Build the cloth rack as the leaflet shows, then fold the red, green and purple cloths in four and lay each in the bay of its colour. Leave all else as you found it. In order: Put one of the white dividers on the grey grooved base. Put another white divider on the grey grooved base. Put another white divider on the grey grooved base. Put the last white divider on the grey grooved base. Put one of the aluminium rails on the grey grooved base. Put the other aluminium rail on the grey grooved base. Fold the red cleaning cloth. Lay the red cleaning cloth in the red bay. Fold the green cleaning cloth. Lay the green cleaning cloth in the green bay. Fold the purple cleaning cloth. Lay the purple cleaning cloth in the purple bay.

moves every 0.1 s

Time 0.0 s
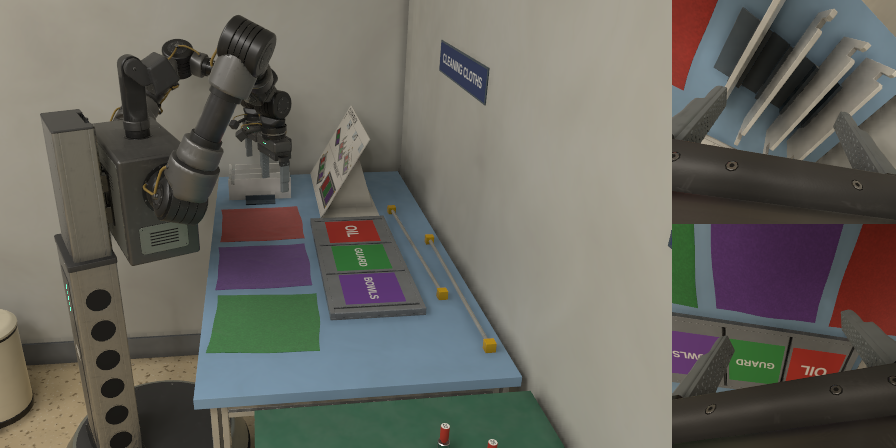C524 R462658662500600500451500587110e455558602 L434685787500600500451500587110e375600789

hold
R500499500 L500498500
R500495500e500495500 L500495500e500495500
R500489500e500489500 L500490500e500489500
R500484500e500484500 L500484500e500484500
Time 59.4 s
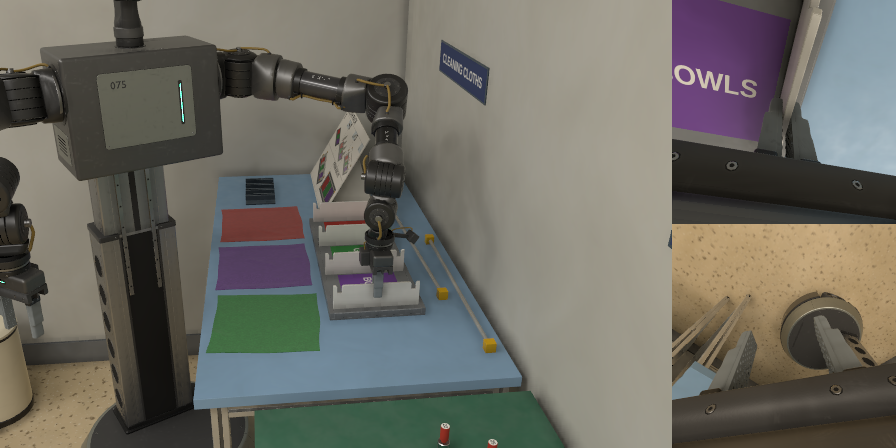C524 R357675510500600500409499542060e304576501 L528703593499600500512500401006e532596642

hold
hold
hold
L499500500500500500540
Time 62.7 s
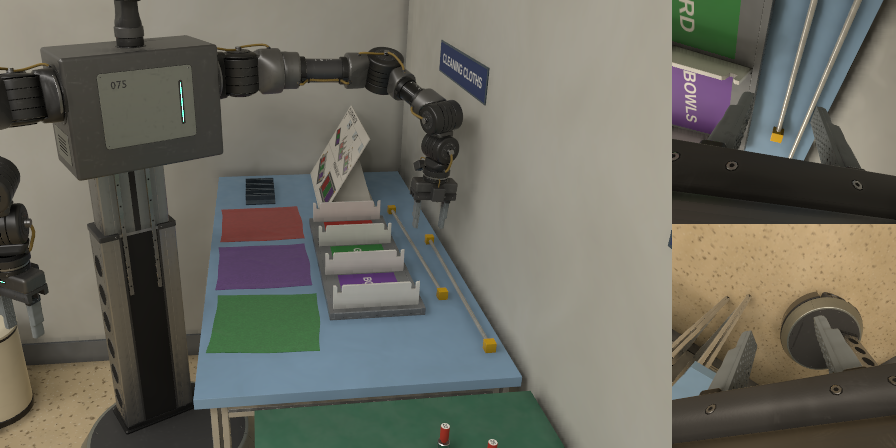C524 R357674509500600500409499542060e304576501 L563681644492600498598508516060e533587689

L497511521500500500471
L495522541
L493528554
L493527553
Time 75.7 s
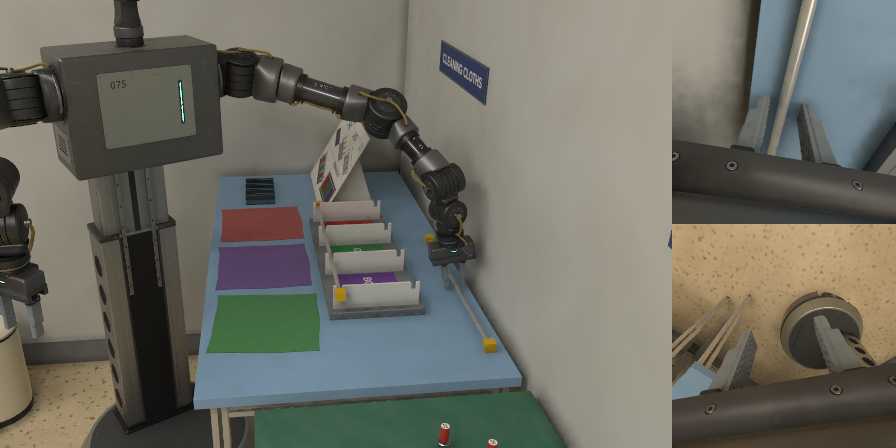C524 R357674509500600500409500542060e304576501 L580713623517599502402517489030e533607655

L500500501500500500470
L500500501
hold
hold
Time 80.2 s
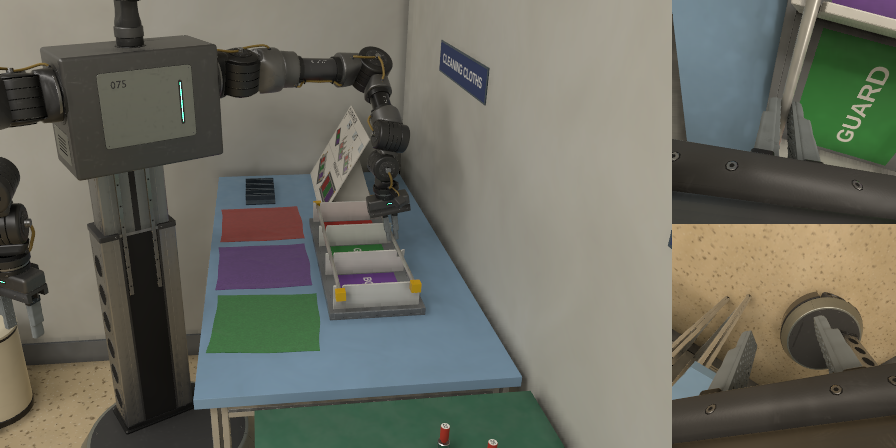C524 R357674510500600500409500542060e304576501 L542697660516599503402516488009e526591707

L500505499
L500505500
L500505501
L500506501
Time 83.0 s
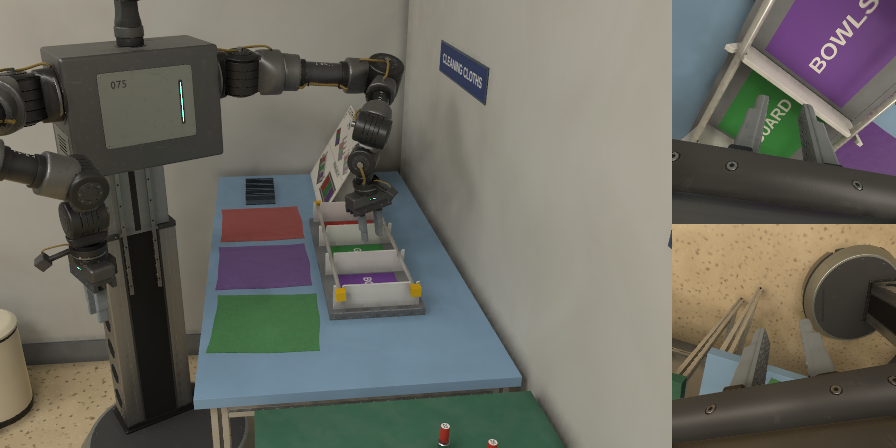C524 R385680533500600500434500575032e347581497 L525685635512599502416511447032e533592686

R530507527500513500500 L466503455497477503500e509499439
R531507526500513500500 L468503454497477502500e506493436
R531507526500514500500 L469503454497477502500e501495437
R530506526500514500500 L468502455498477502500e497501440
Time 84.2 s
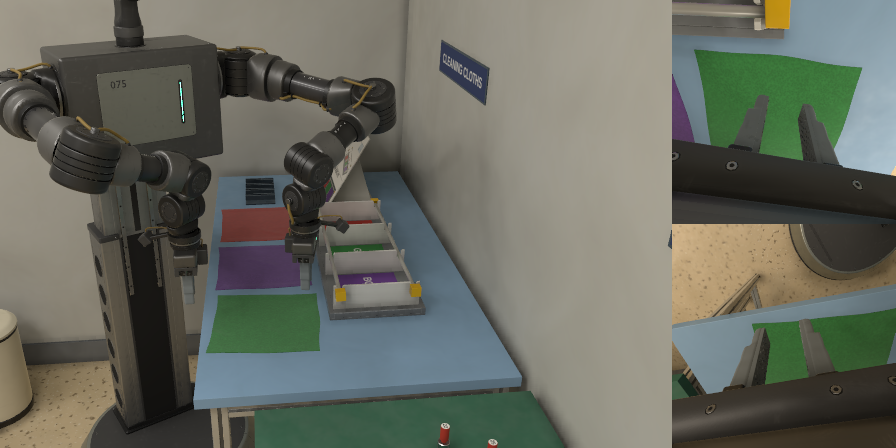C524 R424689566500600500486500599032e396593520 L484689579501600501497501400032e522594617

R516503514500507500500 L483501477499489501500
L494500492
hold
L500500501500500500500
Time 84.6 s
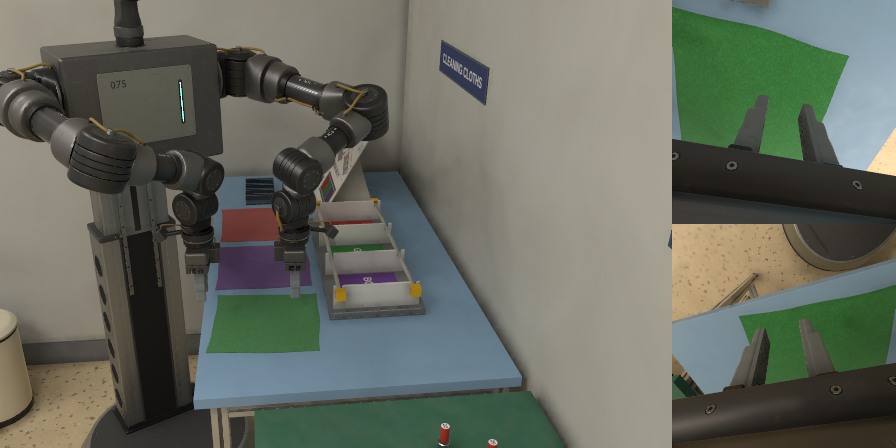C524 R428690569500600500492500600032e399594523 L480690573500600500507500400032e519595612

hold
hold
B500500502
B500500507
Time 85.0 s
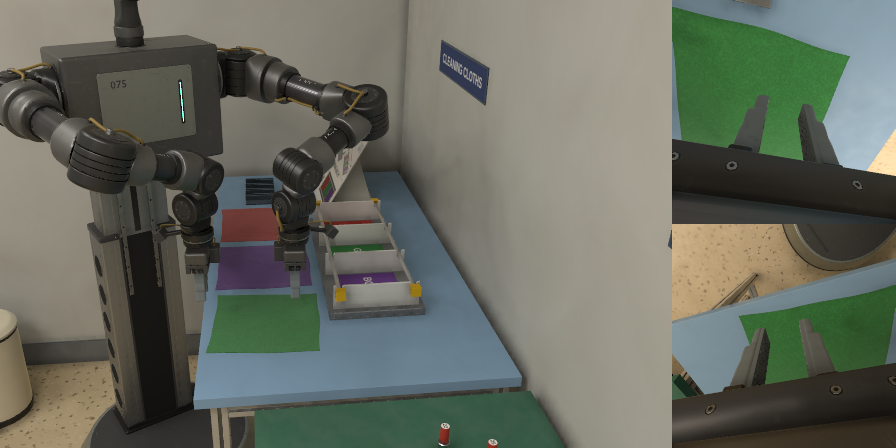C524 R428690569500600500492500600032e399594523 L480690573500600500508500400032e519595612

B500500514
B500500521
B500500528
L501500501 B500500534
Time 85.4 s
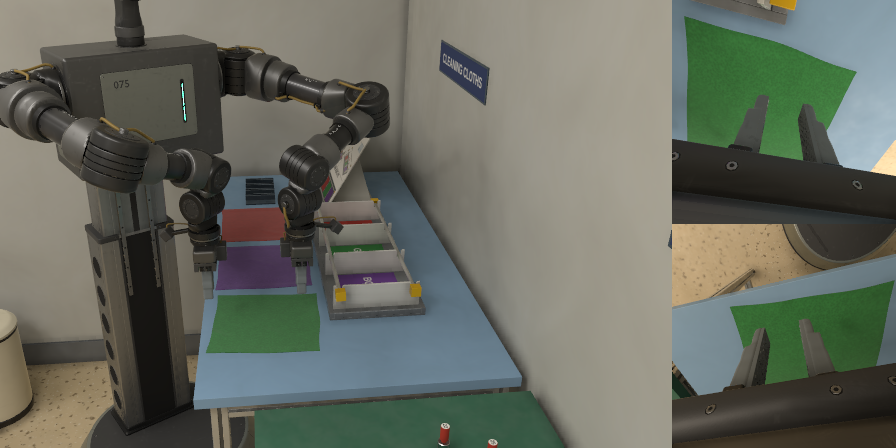C524 R432690572500600500486500599032e406594524 L483690580500600500513500401032e520595620

B500500540
B500500546
B500500551
R501500501 B500500556
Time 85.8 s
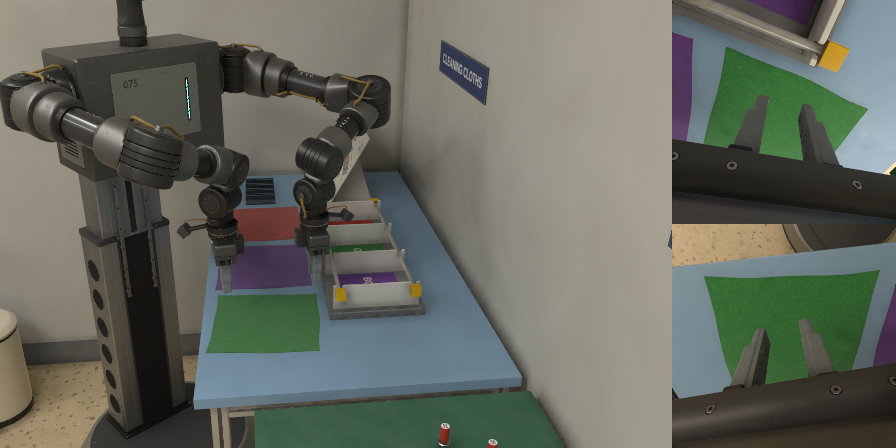C524 R441690580500600500473500596032e422594529 L491690594500600500526500404032e522595639

B500500561
L500500501 B500500566
B500500570
B500500574
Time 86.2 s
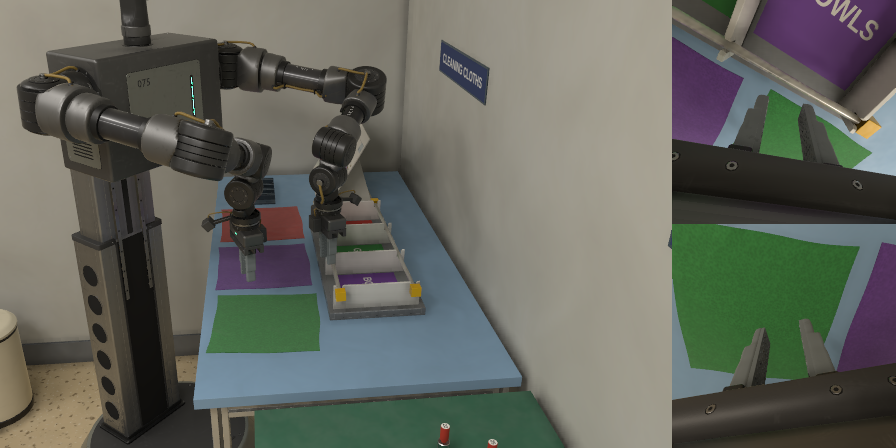C524 R451690592500600500457500591032e443594540 L498690614500600500542500409032e520595668

B500500578
B500500580
B500500582
B500500584
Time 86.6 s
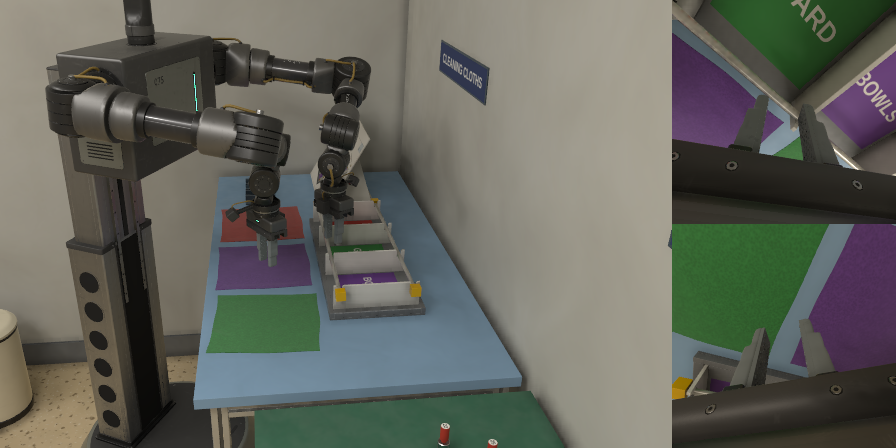C524 R462690613500600500435500576032e465594558 L501690647500600500564500423032e510595701

B500500585
L499499501500499500500 B500500586
R499499501 B500500586
B500500585
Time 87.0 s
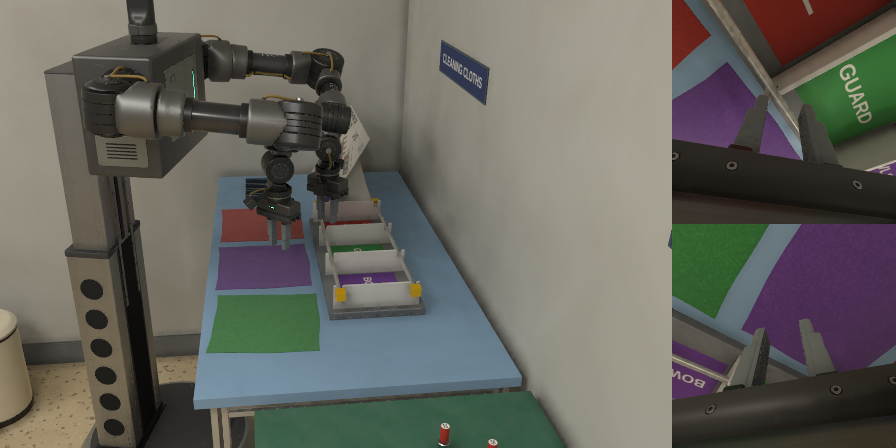C524 R466690635500600500418500557032e484594584 L495690678500600500582500443032e491595733

B500500584
B500500583
R500500499 L500500499 B500500581
B500500579
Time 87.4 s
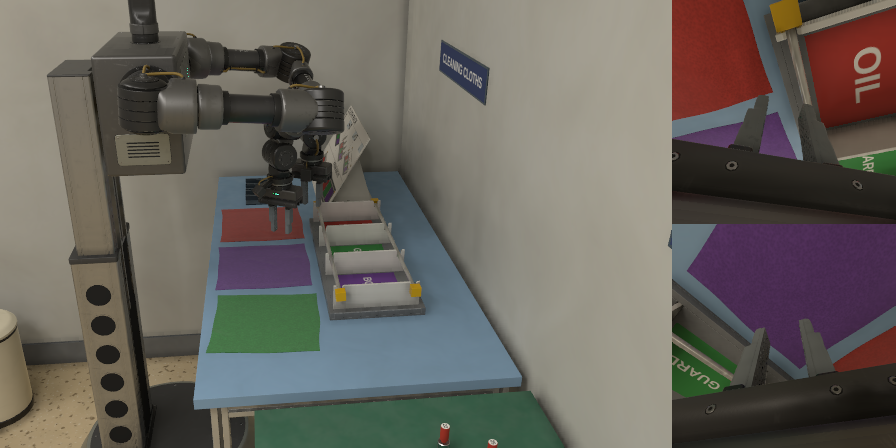C524 R465690657500600500406500535032e495594612 L483690706500600500594500465032e465595758

B500500576
B500500572
B500500568
B500500565
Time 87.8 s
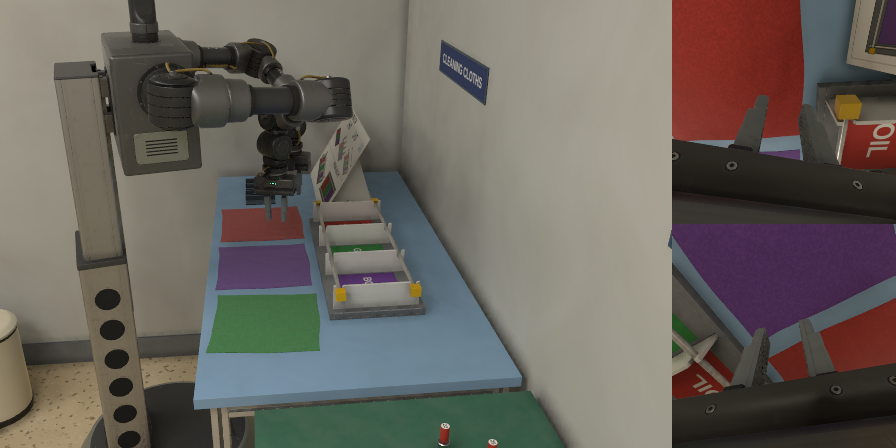C524 R460690676500600500401500514032e499594638 L467690728500600500599500487032e438595774

B500500560
B500500555
B500500550
L501499499 B500500544
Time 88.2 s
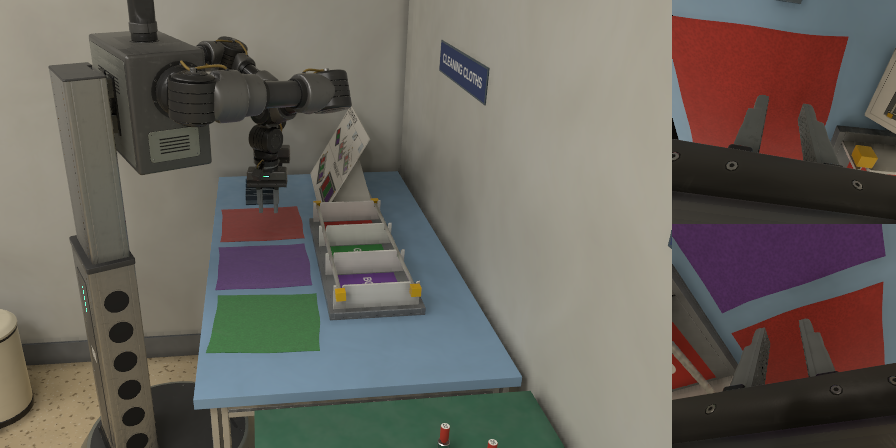C524 R453690690500600500400500497032e498594659 L451690742500600500600500503032e415595782

B500500538
B500500532
L500500499500501500500 B500500525
R501500499 B500500519
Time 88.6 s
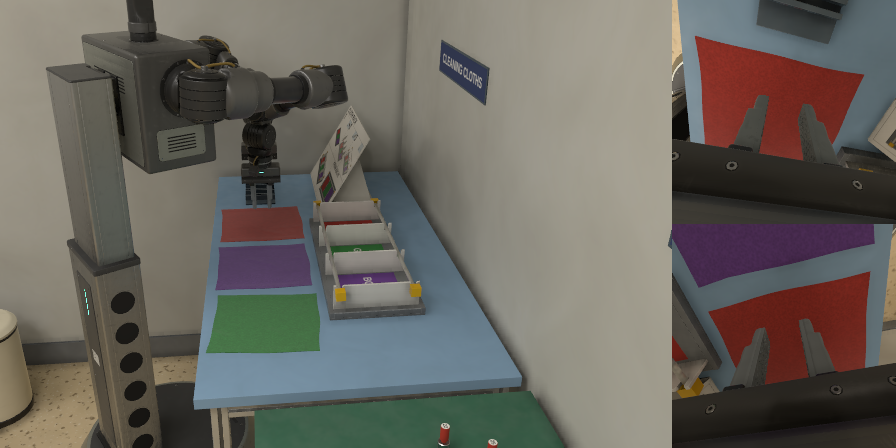C524 R448690696500600500401500488032e495594671 L442690748500600500599500513032e401595785

B500500512
L501500500
hold
L501500499
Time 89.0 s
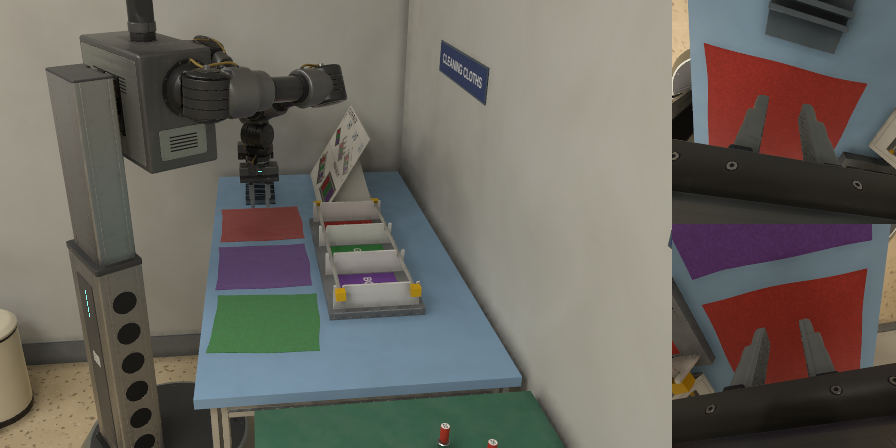C524 R447690698500600500401500485032e495594673 L439690750500600500599500515032e397595786

hold
hold
hold
R500516499 L501516500
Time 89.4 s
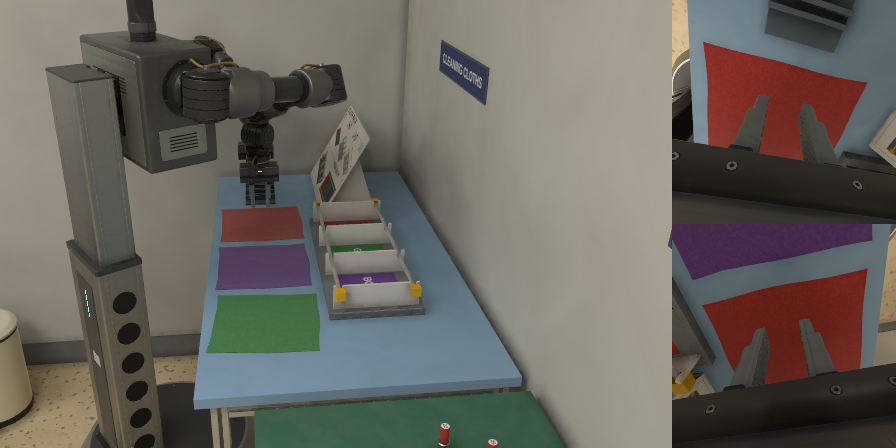C524 R447690698500600500401500485032e495594673 L439690749500600500599500515032e398595786

R501532498500501500500 L502532501
R502541497 L502541501500501500500
R502539498 L502539502
R501536498 L501536501
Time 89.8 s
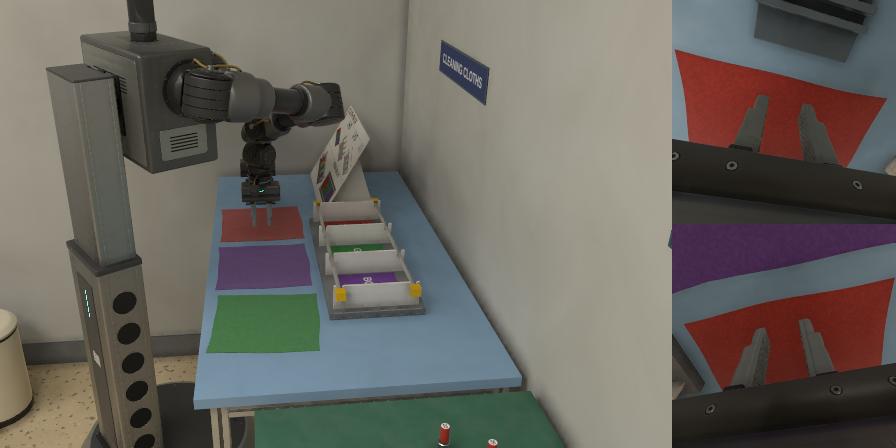C524 R448706697500600499401500486032e494606671 L440706750500600499599500514032e399606783

R500531499501501500500e495521497 L500531500
R500523499 L500522499
R500514500 L500514500
R500507500
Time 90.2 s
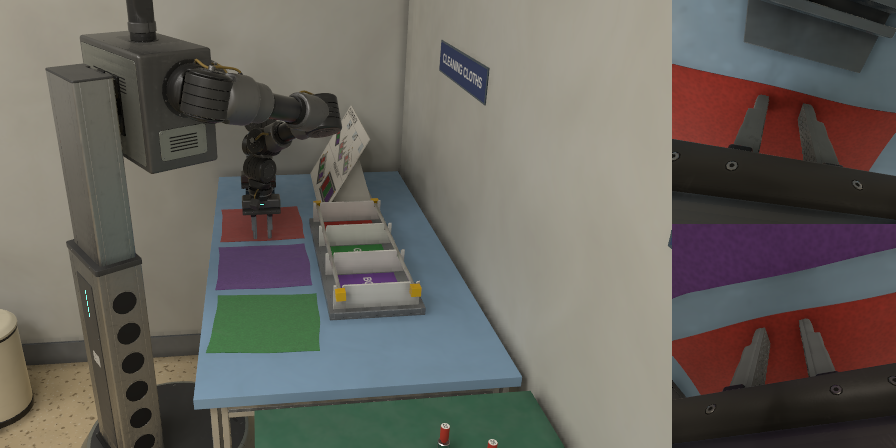C524 R448714697500600500401500487032e492613670 L440715750500600500599500514032e399612781

L500502500
hold
hold
R500502500500500500490 L500502500500500500490
R500502500500500500490 L500502500500500500490
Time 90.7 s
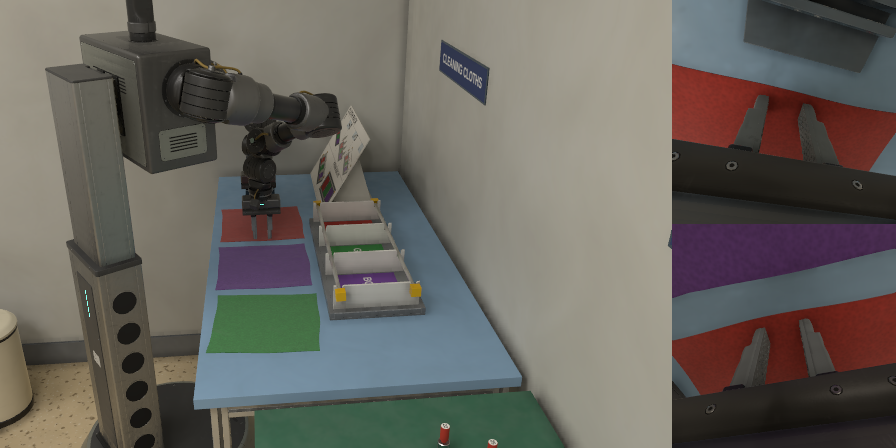C524 R448715697500600500401500486026e492613670 L440715750500600500599500514027e399613781

R500502500500500500490 L500502500500500500490
R500502500500500500490 L500502501500500500490
R500502500500500500490 L500502500500500500490
R500502500500500500490 L500502500500500500490
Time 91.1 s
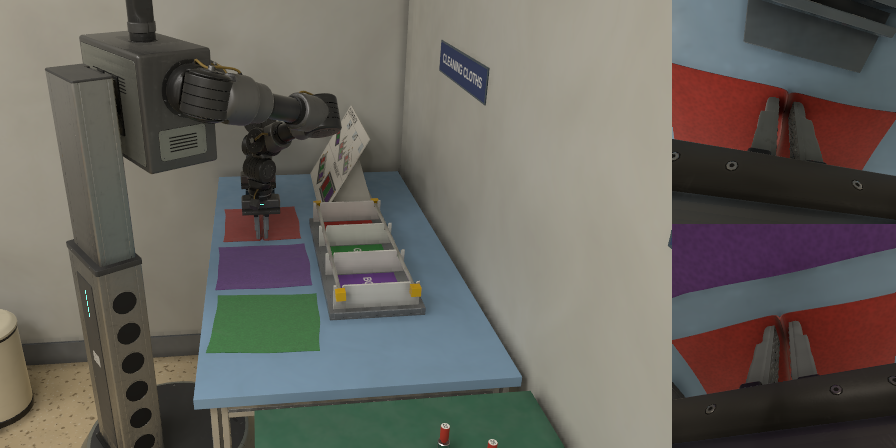C524 R447715697500600500401500486012e492613670 L440715750500600500599500514012e399613781

R501502500500500500495 L500502500500500500495
hold
R501502500500500500504
L500502500499500500503
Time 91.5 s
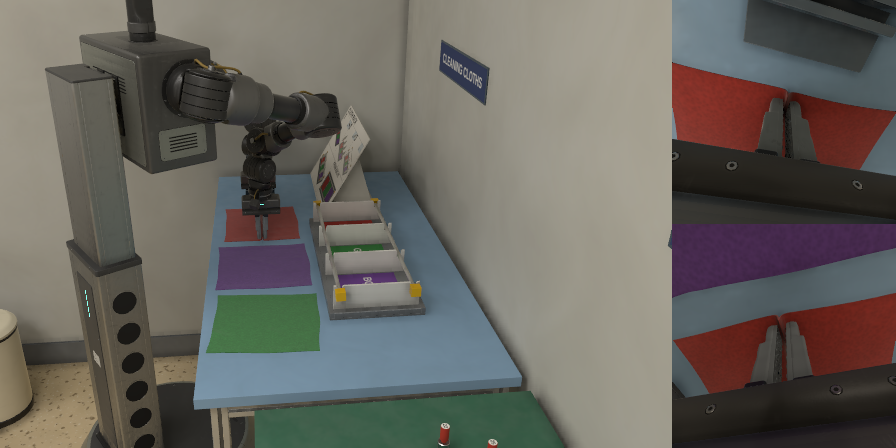C524 R448715697500600500401500486007e492613670 L440715750500600500599500514005e399613781

hold
hold
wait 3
R500502500500500500495 L499502500500500500495
hold
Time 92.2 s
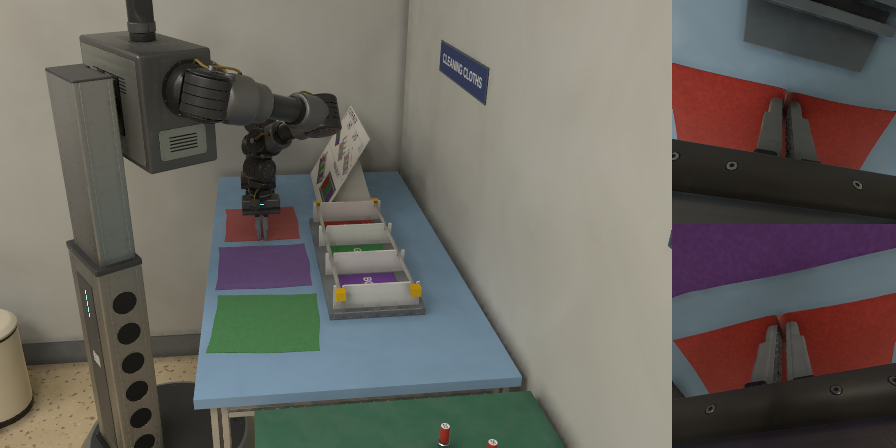C524 R448715697500600500401500486006e492613670 L440715750501600500599499514006e399613781

hold
hold
R501498500 L500498501
R502492500 L501492501
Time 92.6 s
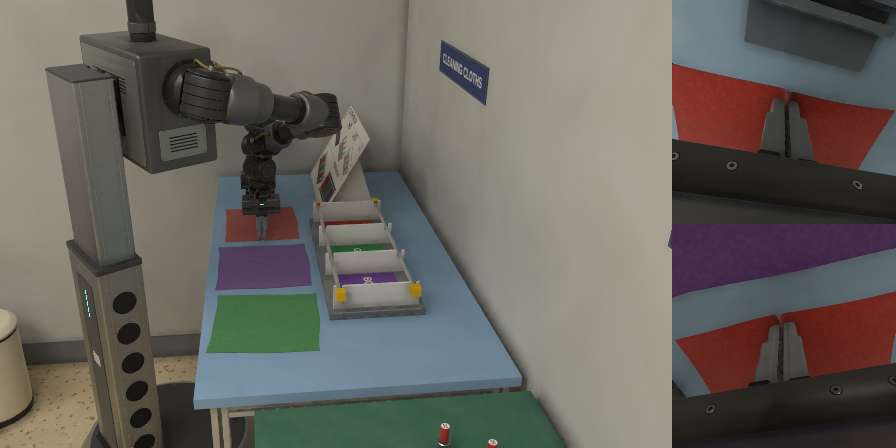C524 R448714697500600500401500486002e492613670 L440714750500600500599500514002e399613781

R504482501 L504482501e505485502
R507472501 L507472501
R511466501 L512465501
R516463501 L516462502
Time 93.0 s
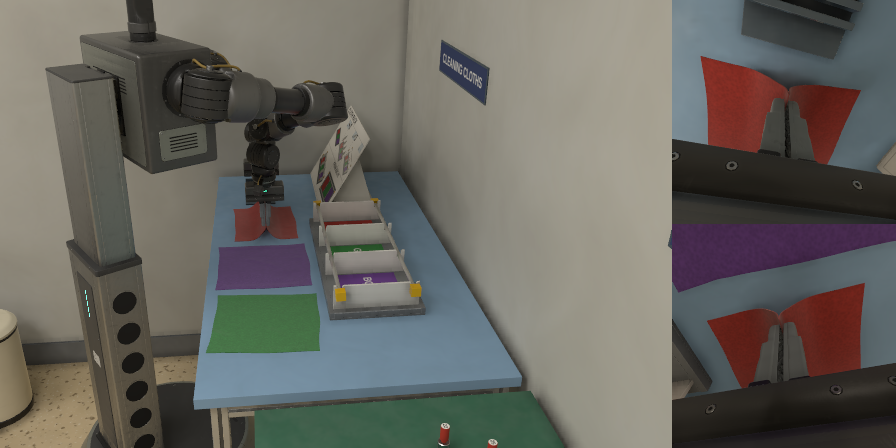C524 R451702698500600501401500486002e496606670 L444702750501600500599499514002e400605782

R519462502e515465494 L519462503
R521462503 L521462503
R518466503 L518466502
R513474502 L512474502
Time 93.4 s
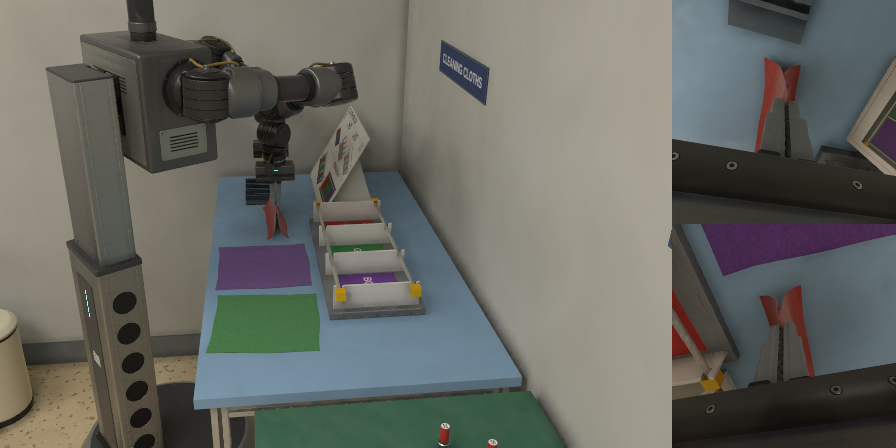C524 R459687699500600501401500486002e502592666 L451687751500600500599500514002e404595781

R503490500 L502490501
R491509499 L491509499
R482523498 L483523498
R478525497 L479526498500500500500
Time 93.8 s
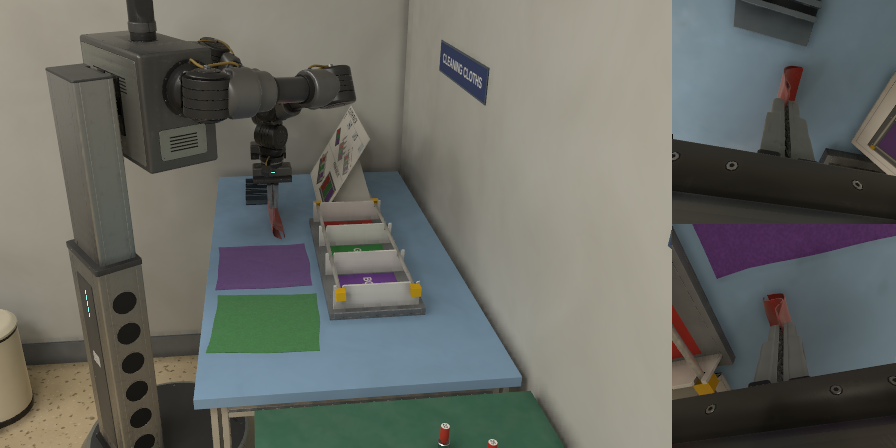C524 R455691698500600500401500486002e501594667 L447691751500600500599500514002e403596782

R477524497 L477525497
R477523496 L476523496
R476523496 L476522495
R476523496 L477522496e488513504
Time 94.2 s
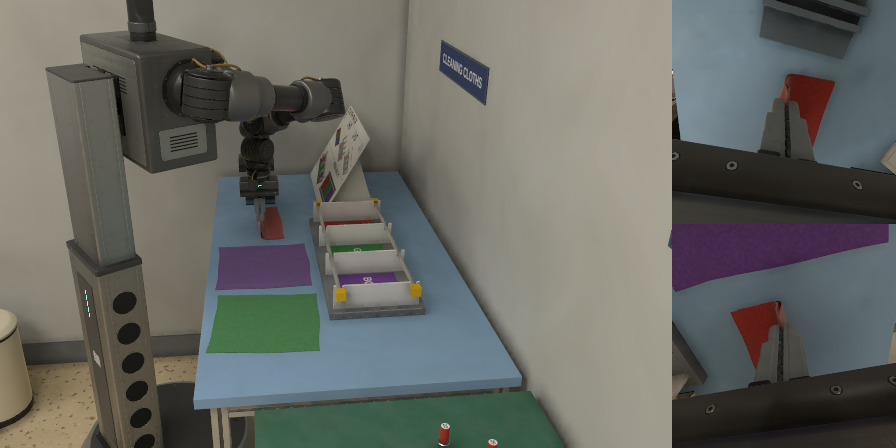C524 R445701697500600500401500486002e494603672 L438701749500600500599500514002e397603784

R478522496e482517510 L477522497
R479521496e483517508 L479521497
R480520497 L480521497
R481520497 L482520497
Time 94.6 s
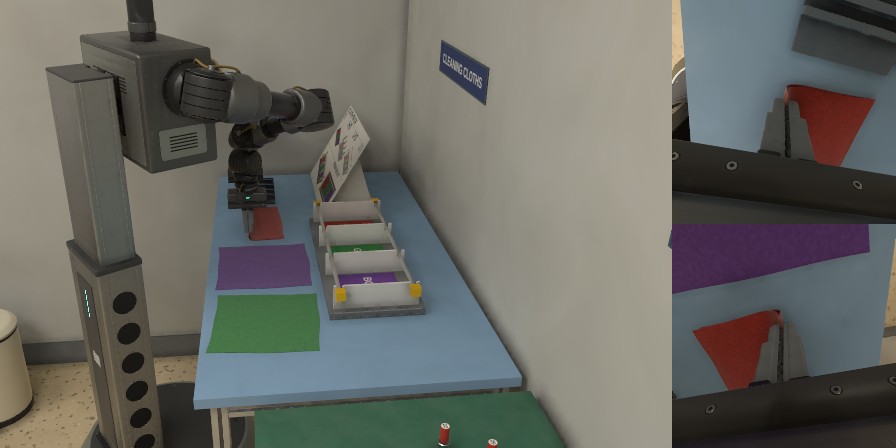C524 R437710696500600500401500486002e487611675 L429710748500600500599500514002e393609786

R486515497 L486515497
R493507498 L493507499
hold
R501500500 L500500500
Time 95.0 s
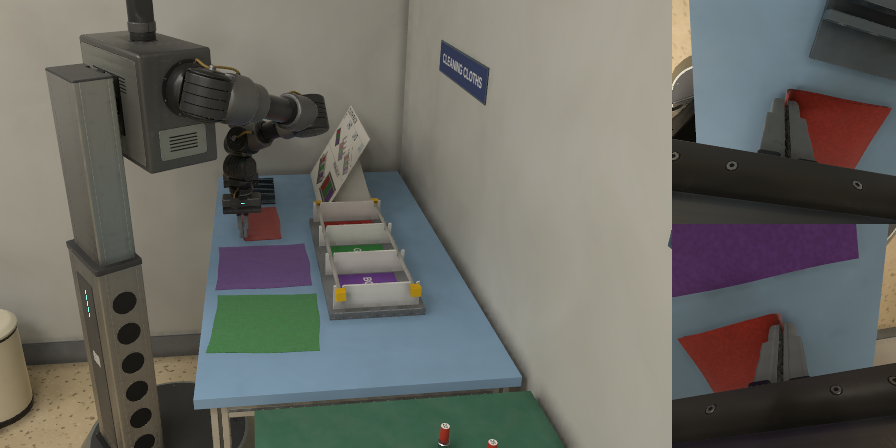C524 R434713695500600500401500486002e484615676 L426713748500600500599500514002e390612786

hold
hold
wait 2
R499501500
hold
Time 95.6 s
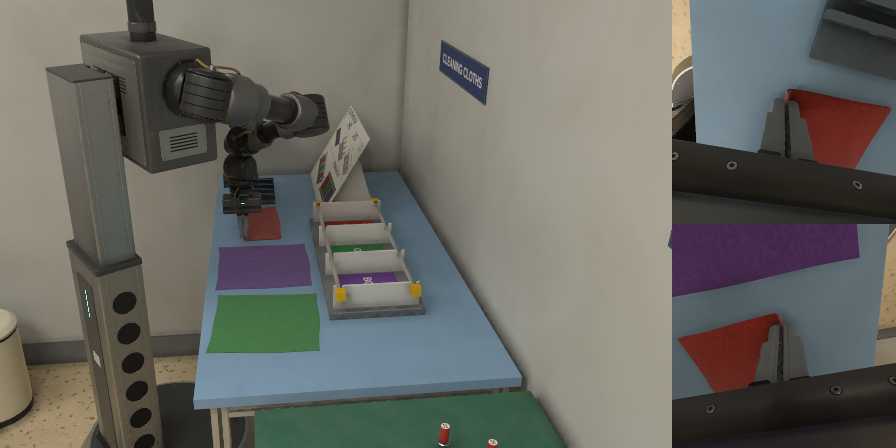C524 R434713695500600500401500486002e484615676 L426713748500600500599500514002e390612786

hold
R500500500
hold
R500500500500500500514 L500500500500500500514
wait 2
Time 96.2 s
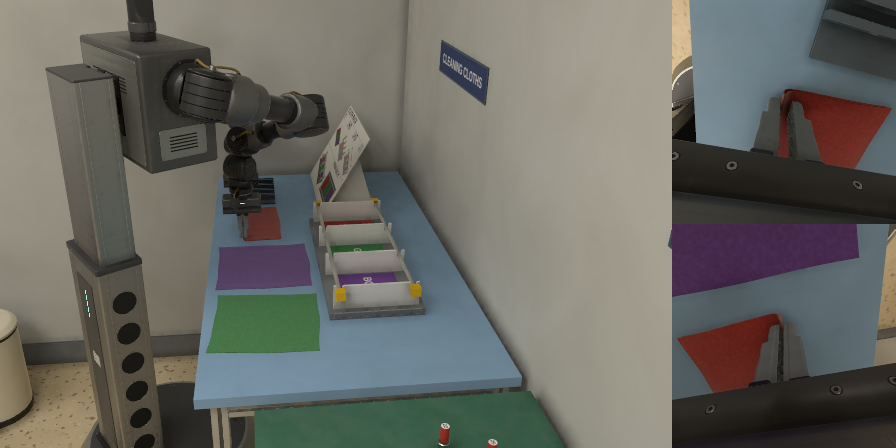C524 R434713695500600500401500486010e484615676 L426713748500600500599500514016e390612786

hold
hold
L500500499
R498500500 L498500499
R489499498 L489500498
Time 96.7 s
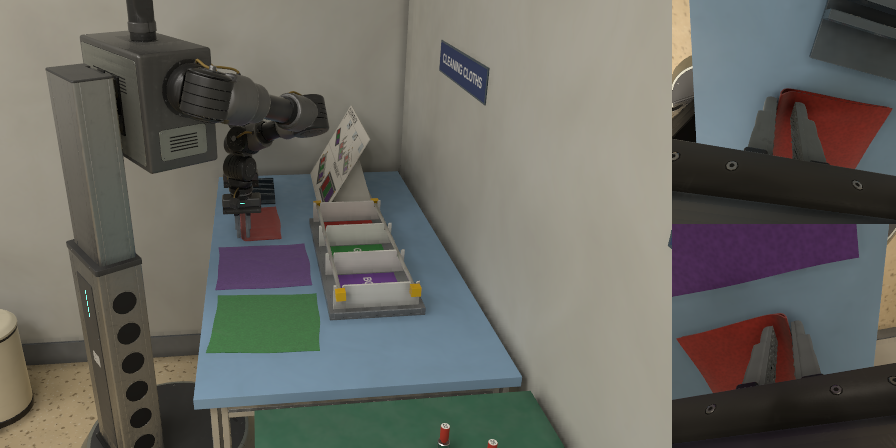C524 R434713695500600500401500486016e484615676 L426713748500600500599500514016e390612786

R480496498500499500500 L481497498
R484484503500492500500 L484484501
R495474510500482500500 L494471506
R508476520500468500500e500467511 L509464518
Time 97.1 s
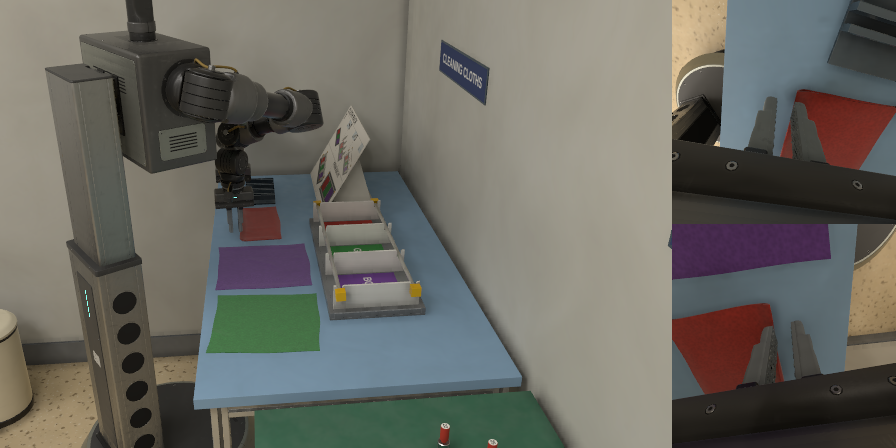C524 R428707697500600501403500474016e480611680 L420707748501600500599499514016e386608789

R514485527499457500500e500474508 L519465529
R517489531499452500500e501483504 L524466536
R516490533500450500500e501488502 L522469535
R516490532500451500500e500491502 L513480522
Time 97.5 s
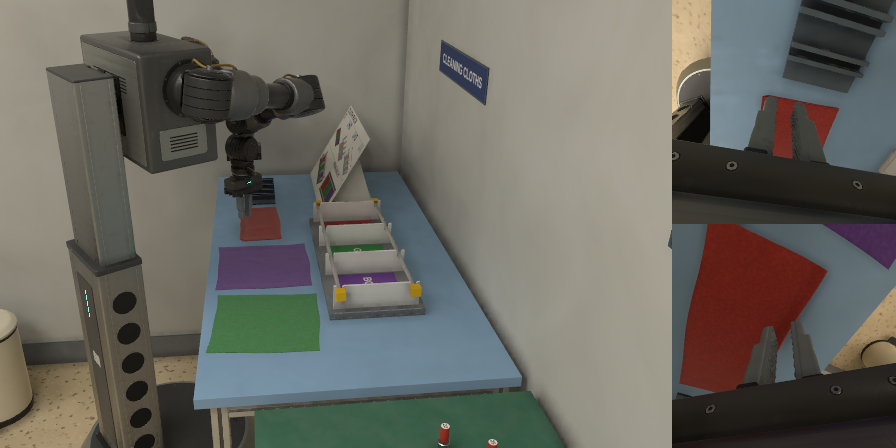C524 R435702709500600500439500421016e480603682 L429693762500600500599500514016e384596792

R516490532500451500500e497490504 L505492508
R516490532501450500500e496492504
R514491530501453500500e493488506
R510495519500470500500
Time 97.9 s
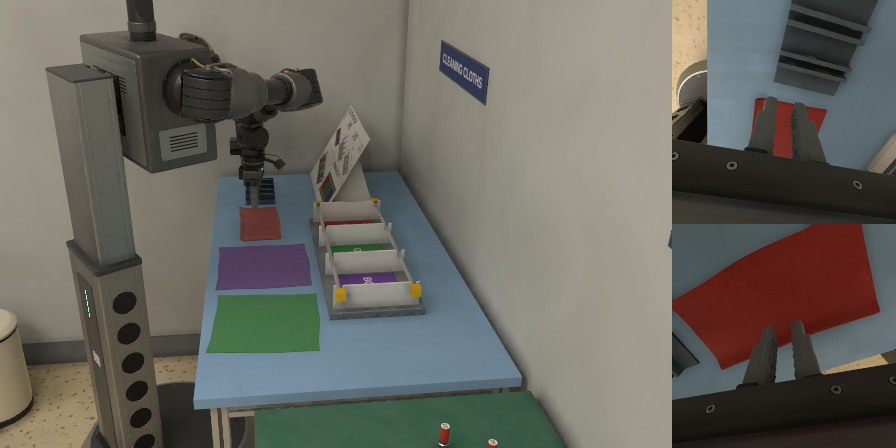C524 R441698722500600500503500400016e478599684 L430691764500600500599500514016e384594792

R504498507500488500500
hold
hold
hold
